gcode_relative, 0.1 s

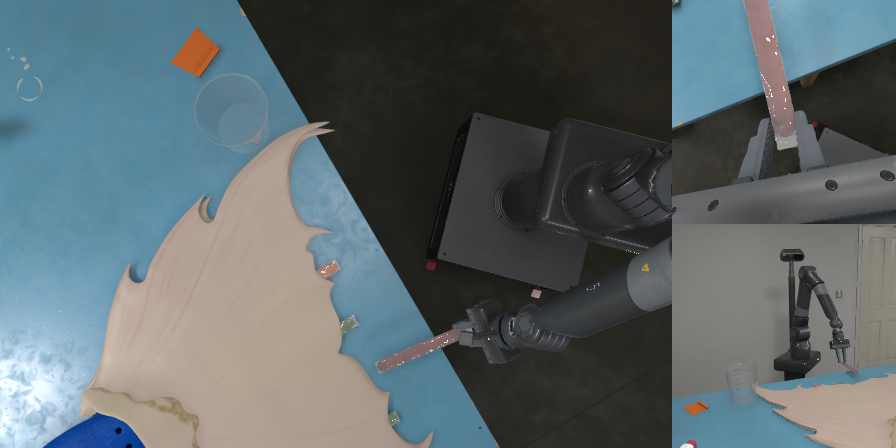R 415 -250 49, 26 -34 -90, -79 -61 0, 24. Camera 332 -535 1145, -6 -2 -100, -26 97 -1

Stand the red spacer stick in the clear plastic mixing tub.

G91 G1 X0.6 Y0.3 Z1.0 A0.0 B0.0 C0.0 S15.1
